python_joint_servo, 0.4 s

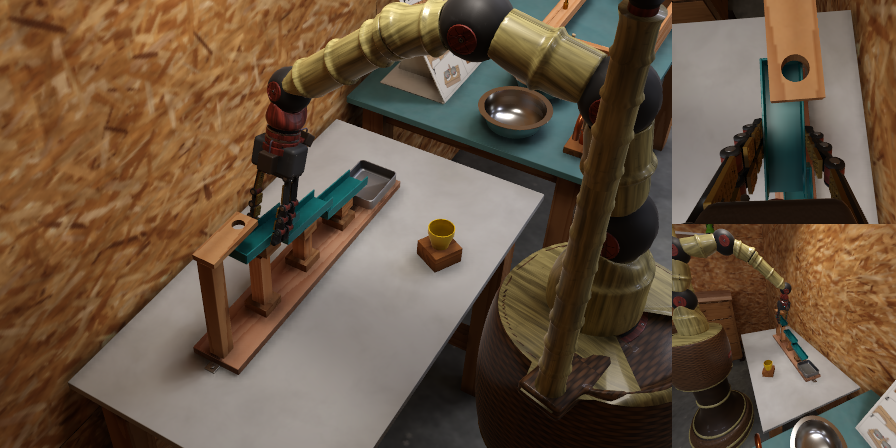R joints -16 10 58 63 25 51 -105, 592 256 218, -8 32 -94, 97 25 0, 49. Torso joints 262. Base. Camera -448 1014 1415, 55 -49 -68, -67 -74 0
arm.servo_j([-0.277, 0.174, 1.011, 1.094, 0.438, 0.899, -1.832])
arm.gripper.move(0.049)
torso.move(0.262)
base.move(0.000, 0.000, 0.000)

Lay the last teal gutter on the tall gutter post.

arm.servo_j([-0.275, 0.225, 0.990, 1.048, 0.436, 0.920, -1.863])
arm.gripper.move(0.040)
